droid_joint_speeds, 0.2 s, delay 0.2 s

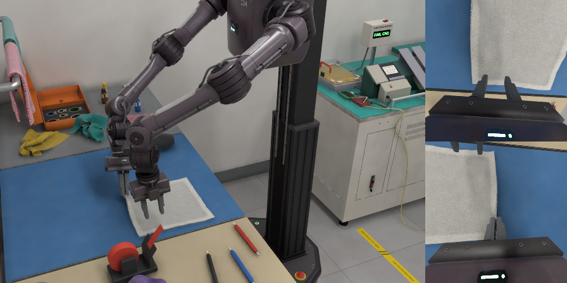R joints 52 -1 -70 29 -46 -7 6, 586 55 813, 15 47 -87, 99 0 17, 2. L joints 73 25 -112 57 -60 4 35, 536 220 833, -6 0 -100, -100 0 6, 38. Torso joints 862. Base. Camera 838 1335 1744, -35 -79 -50, -91 41 -1

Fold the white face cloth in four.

[0.01, 0.00, 0.00, 0.00, -0.01, 0.00, 0.00, 1.00, -0.34, 0.03, 0.77, -0.14, -0.30, -0.49, -0.38, 0.66, -0.005, 0.000, 0.000, 0.00]
